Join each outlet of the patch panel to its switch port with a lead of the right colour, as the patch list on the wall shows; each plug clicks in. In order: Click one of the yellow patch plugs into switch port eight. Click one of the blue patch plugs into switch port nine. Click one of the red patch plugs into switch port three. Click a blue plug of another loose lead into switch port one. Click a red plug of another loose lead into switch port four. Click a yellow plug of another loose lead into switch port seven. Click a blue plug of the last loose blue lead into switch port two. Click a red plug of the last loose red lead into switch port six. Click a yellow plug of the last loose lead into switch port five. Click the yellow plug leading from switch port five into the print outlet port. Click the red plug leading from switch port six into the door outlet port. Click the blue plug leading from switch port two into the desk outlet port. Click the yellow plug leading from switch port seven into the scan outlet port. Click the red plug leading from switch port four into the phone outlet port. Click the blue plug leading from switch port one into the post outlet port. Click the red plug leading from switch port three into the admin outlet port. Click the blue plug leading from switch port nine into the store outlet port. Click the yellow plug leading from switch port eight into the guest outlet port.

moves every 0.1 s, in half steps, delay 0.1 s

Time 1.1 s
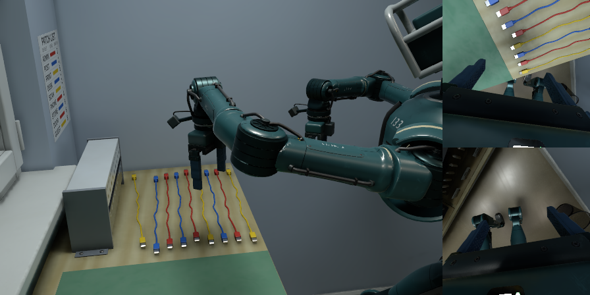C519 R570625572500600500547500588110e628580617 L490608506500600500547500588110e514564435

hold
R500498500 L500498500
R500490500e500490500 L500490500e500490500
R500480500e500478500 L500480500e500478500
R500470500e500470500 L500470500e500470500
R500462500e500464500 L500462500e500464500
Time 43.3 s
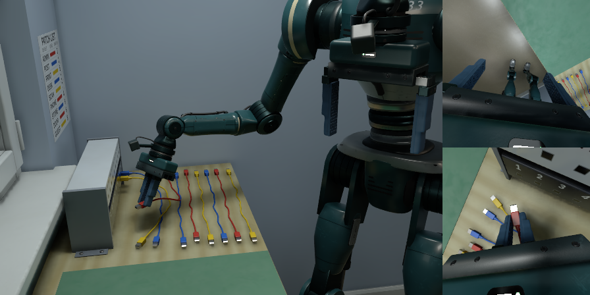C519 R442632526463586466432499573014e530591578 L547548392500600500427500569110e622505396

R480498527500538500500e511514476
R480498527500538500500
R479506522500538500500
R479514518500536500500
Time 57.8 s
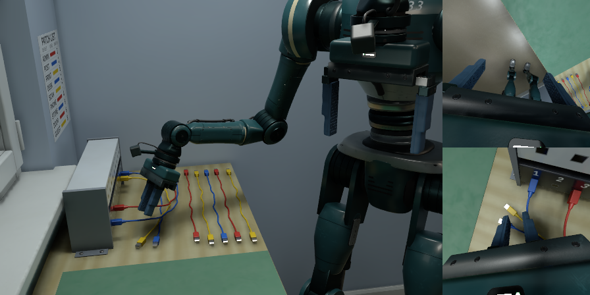C519 R446633513459586469438499578024e533595567 L547548392500600500427500569110e622505396

R539506497498462499500
R541508498501462498500
R539506497500460500500
R539506497500460500500
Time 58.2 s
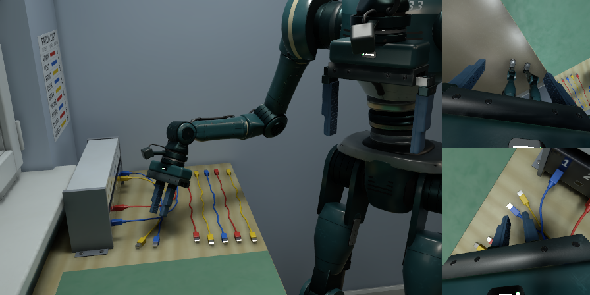C519 R455634512471586459418499557024e534593576 L547548392500600500427500569110e622505396

R541508498500462500500e500490523
R541508498500462500500e499492521
R541508498500462500500e497490520
R539508497500462500500
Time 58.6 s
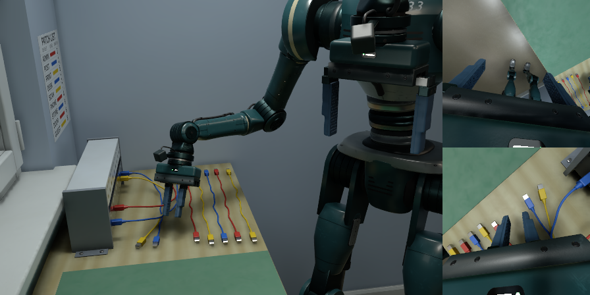C519 R463635511483586452405499531024e534590582 L547549392500600500427500569110e622505396

R539508497501460498500
R540508499501460498500
R540508499500462500500
R536506500500468500500
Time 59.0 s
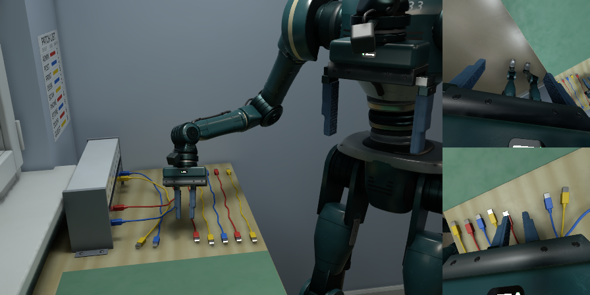C519 R472637511498587450400499502024e532587586 L547548392500600500427500569110e622505396

R528504499500474500500
R516502502500484500500
hold
hold
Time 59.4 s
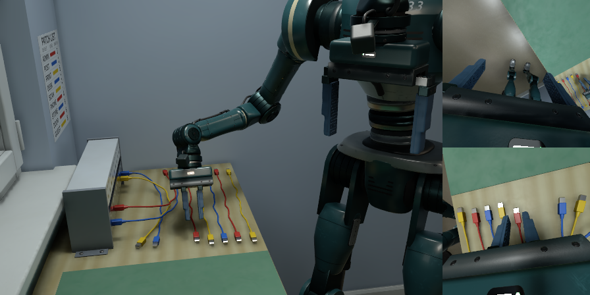C519 R477638511506587450401499486024e531585588 L547548392500600500427500569110e622505396

hold
R501528498500504500500
R501554496500506500500
R503556497
R501542498500502500500
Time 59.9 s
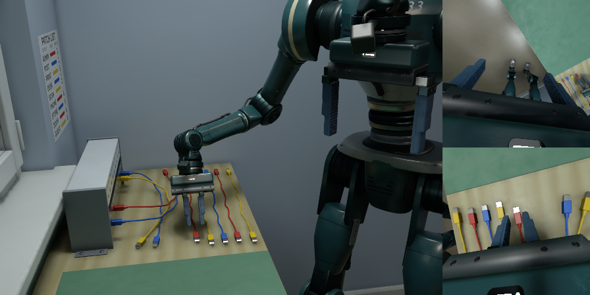C519 R477644511505587450401499488024e532587587 L547548393500600500427500569110e622505396

R500528500500502500500
R499514502
hold
R500502500
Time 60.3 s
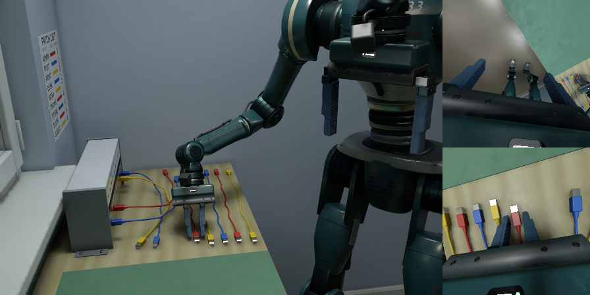C519 R477650511505587450401499489024e533588585 L547548392500600500427500569110e622505396

R500500500500500500476
R500502500
hold
hold
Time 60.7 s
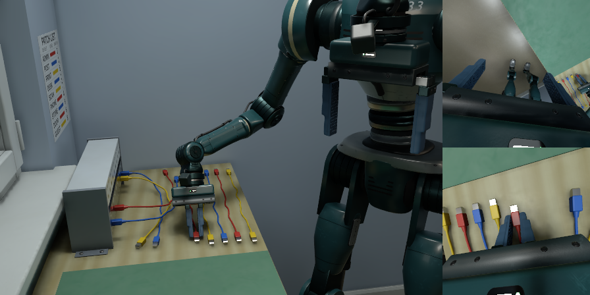C519 R477650511504586450401499489014e533588585 L547548392500600500427500569110e622505396

hold
hold
R494470506500506500500e502498507
R482442515500512500500e501492515
R463442527500524500500
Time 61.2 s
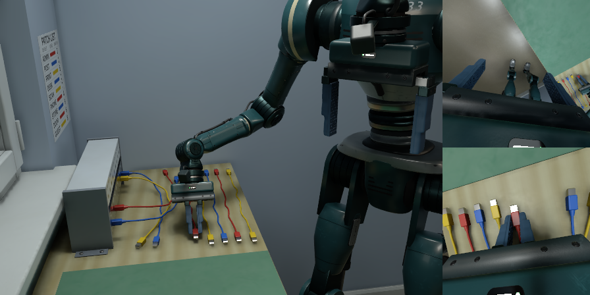C519 R476646512503586450400499492014e533588585 L547549392500600500427500569110e622505396

R449458537500534500500
R443468541500538500500
R443472541500538500500
R446476538500538500500
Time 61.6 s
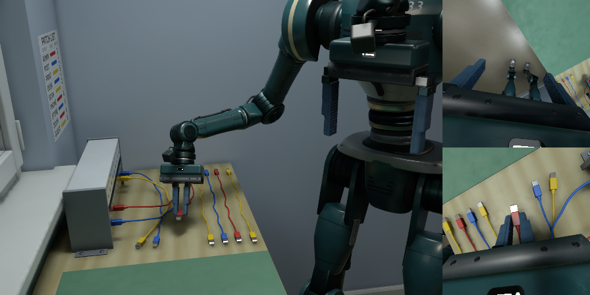C519 R466637519491586450401499516014e534586589 L547548392500600500427500569110e622505396

R449480537500538500500
R455486533500538500500
R460492530502538501500
R462496529502538501500
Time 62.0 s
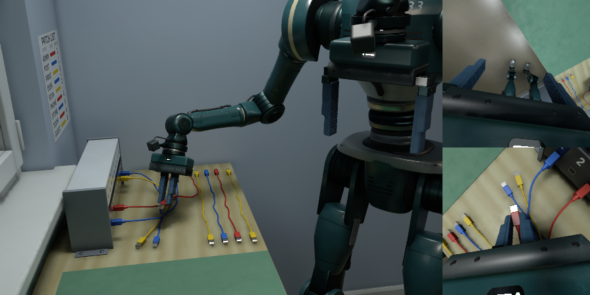C519 R455633527478586455410499543014e534586589 L547548393500600500427500569110e622505396

R463498527500538500500
R463498527500538500500
R463498527500540500500e504514476
R465498528500540500500e503514473
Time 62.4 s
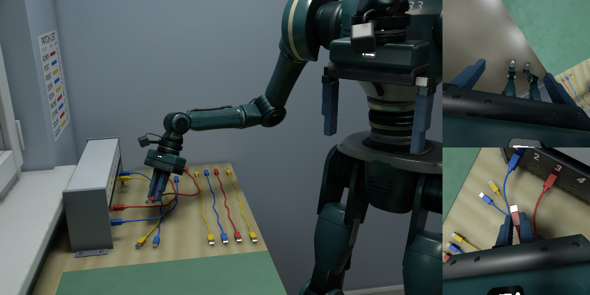C519 R447632533466586463426500567014e535588586 L547548392500600500427500569110e622505396

R467498529500538500500e500512477
R467496529502538501500
R465498528500538500500
R465502526500538500500
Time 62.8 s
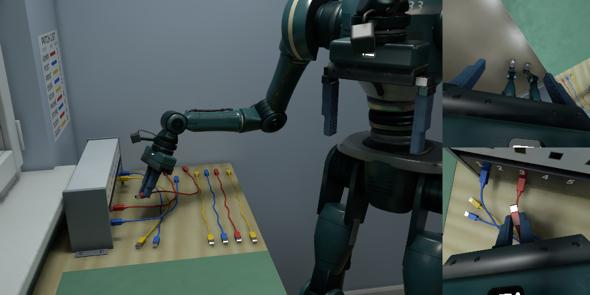C519 R440632539456586474449500586014e535591581 L547549393500600500427500569110e622505396

R468508525500538500500
R472518520502538501500
R474524514502536501500
R480522510500528500500
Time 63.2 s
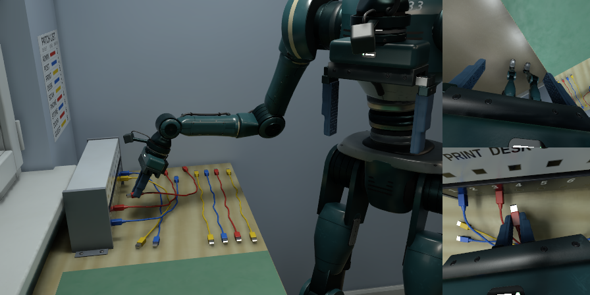C519 R433634544451586487475500597014e533593575 L547548393500600500427500569110e622505396

R485516507499520502500
R492508504499510502500
hold
hold
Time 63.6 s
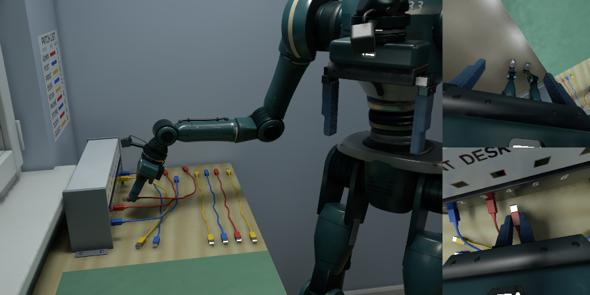C519 R430637546449586493487501599014e531594570 L547548392500600500427500569110e622505396

R492504499
R484506498
R482502496502502501500
R484500497
R482500496500500500500
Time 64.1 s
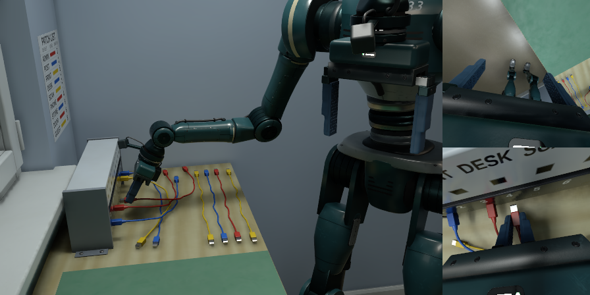C519 R428638546449586493487501599014e529593568 L547548392500600500427500569110e622505396

R480500497
R480502497
R478500496
R476500496
